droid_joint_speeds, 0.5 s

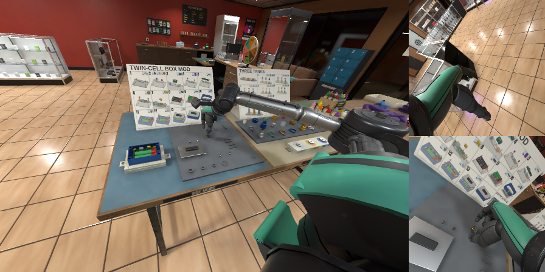R joints 98 89 -89 116 61 -65 52, 500 -417 63, 3 -1 -100, 94 -34 3, 20, tips 15 22 125, 15 71 126, 6 43 75, -10 40 66, -22 39 60. L joints 110 67 -60 106 69 -112 58, 477 359 298, 0 0 -100, -85 -53 0, 96, tips 15 12 123, 21 -106 124, 4 -106 125, -13 -107 122, -28 -104 102. Torso joints 229. Base. Head -40 30. Camera 132 -59 395, 58 -56 -59, -64 -76 9

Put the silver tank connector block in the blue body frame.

[-0.05, 0.06, -0.02, -0.06, 0.02, 0.11, -0.09, 0.78, 0.000, 0.000, 0.000, 0.000, 0.000, 0.000, 0.000, 0.000, 0.000, 0.000, 0.000, 0.000, 0.000, 0.000, 0.000, 0.00, 0.00, 0.00, 0.00, 0.00, 0.00, 0.00, 0.00, 0.000, 0.000, 0.000, 0.000, 0.000, 0.000, 0.000, 0.000, 0.000, 0.000, 0.000, 0.000, 0.000, 0.000, 0.000, 0.000, 0.000, 0.000, 0.000, 0.00, 0.00]
